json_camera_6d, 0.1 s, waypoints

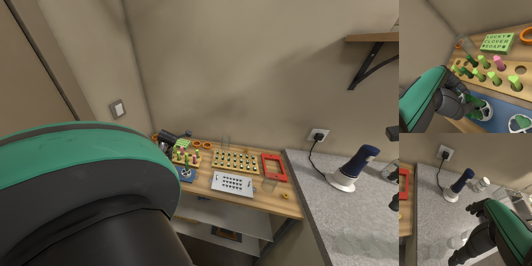R 493 145 334, 1 82 57, 78 -36 52, 96, tips 15 -12 123, 21 106 124, 4 106 125, -13 107 122, -28 104 102. L -164 124 708, 1 82 58, 53 49 -70, 7, tips 15 -29 125, 16 -58 126, 6 -44 67, -10 -41 59, -22 -40 53. Base. Head 51 34. Camera 612, -1 -82 -57
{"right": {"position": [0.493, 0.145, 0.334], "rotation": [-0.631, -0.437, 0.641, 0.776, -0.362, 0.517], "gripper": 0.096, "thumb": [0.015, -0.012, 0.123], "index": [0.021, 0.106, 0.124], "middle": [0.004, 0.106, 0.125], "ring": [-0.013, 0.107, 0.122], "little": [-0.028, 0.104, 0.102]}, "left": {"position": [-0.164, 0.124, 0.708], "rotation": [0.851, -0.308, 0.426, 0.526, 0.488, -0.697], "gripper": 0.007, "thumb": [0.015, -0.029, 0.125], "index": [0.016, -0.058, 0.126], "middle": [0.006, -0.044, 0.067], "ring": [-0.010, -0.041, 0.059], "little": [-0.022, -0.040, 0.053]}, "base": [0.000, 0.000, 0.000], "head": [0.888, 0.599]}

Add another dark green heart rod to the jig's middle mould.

{"right": {"position": [0.494, 0.145, 0.334], "rotation": [-0.631, -0.438, 0.640, 0.776, -0.362, 0.517], "gripper": 0.096, "thumb": [0.015, -0.012, 0.123], "index": [0.021, 0.106, 0.124], "middle": [0.004, 0.106, 0.125], "ring": [-0.013, 0.107, 0.122], "little": [-0.028, 0.104, 0.102]}, "left": {"position": [-0.164, 0.131, 0.711], "rotation": [0.851, -0.304, 0.429, 0.526, 0.481, -0.702], "gripper": 0.000, "thumb": [0.015, -0.036, 0.123], "index": [0.017, -0.051, 0.124], "middle": [0.006, -0.044, 0.067], "ring": [-0.010, -0.041, 0.060], "little": [-0.021, -0.040, 0.053]}, "base": [0.000, 0.000, 0.000], "head": [0.872, 0.603]}
